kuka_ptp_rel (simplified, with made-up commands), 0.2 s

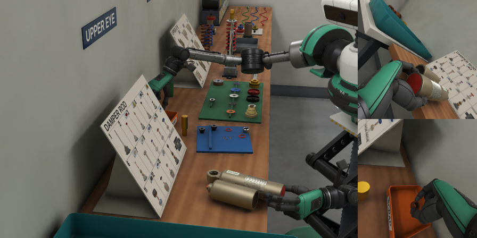R joints 71 50 -41 72 66 -68 -6, 672 -367 75, 0 -1 -100, 96 26 0, 9, tips 15 31 124, 16 64 125, 7 45 63, -10 43 56, -22 42 51. L joints -13 26 2 118 3 -3 109, 523 234 25, 69 -72 -4, -72 -69 -1, 48, tips 15 -12 124, 24 -76 125, 6 -75 126, -10 -43 56, -22 -42 51. Torso joints 174. Base. Camera 1161 1252 767, -30 -87 -40, -94 33 0

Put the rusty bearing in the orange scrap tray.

R: GRIP(0.1)
R: SET_index({index_x 0.0, index_y 1.0, index_z 0.5})
R: SET_little({little_x 0.7, little_y 0.0, little_z 1.4})
L: GRIP(33.0)
